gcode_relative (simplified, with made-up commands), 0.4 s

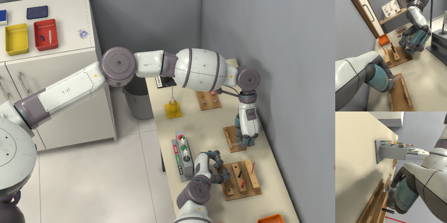R 826 -15 847, 86 6 -51, -4 100 5, 5, tips 24 40 133, 26 76 136, 9 55 92. L 928 66 827, -12 0 -99, 3 100 0, 0, tips 21 -46 153, 24 -72 155, 9 -55 86. Base. Camera 416 -693 2241, 17 56 -81, 94 -34 -3

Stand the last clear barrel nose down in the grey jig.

T1 G91 G1 X0.0 Y0.0 Z0.0 A0.0 B0.0 C0.0 S4.5
T2 G91 G1 X0.1 Y0.1 Z11.2 A0.0 B-0.2 C-0.2 S0.1
